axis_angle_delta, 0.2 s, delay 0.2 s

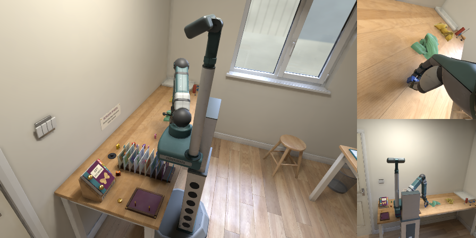R 219 -365 38, 3 19 -98, 22 -96 -18, 9, tips 15 34 124, 21 59 125, 4 59 125. Base. Camera -127 925 967, 18 -83 -53, -96 -27 9

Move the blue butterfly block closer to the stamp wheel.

position: 0.0 0.0 -0.9; rotation: 0.95 0.14 -0.27 0.5; gripper: 0.0; thumb: 0.1 1.0 -0.3; index: 0.0 -0.8 -0.3; middle: 0.0 -0.4 -0.2
base: 0.0 0.0 0.0
